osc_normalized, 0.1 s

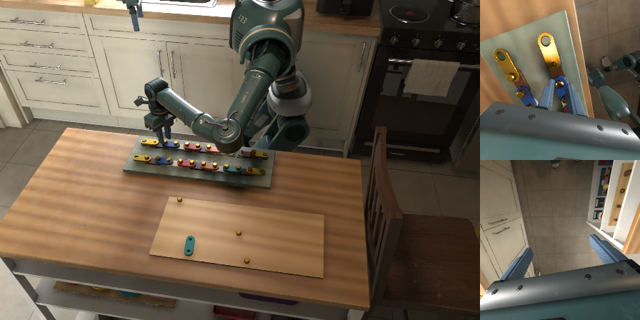R 525 -185 269, 0 0 -100, 0 100 0, 110. L 409 289 60, 0 0 -100, -67 -75 0, 23. Base. Camera 192 1400 1043, -3 -71 -71, -100 5 0

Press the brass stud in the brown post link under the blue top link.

[0.000, 0.000, 0.000, 0.000, 0.000, 0.000, -1.00, 0.000, 0.000, 0.000, 0.000, 0.000, 0.000, 0.59, 0.000, 0.000, 0.000]
